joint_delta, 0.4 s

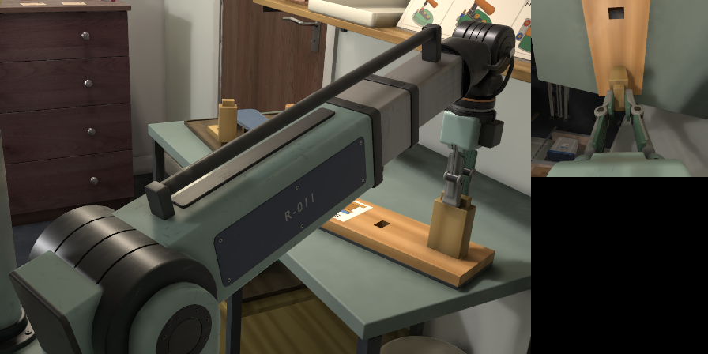R joints -17 104 64 97 0 -104 89, 624 177 126, 0 0 -100, 95 32 0, 15. Torso joints 510. Base. Camera -71 -475 506, 44 81 -38, 89 -46 5

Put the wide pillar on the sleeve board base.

R498501499498493501500510
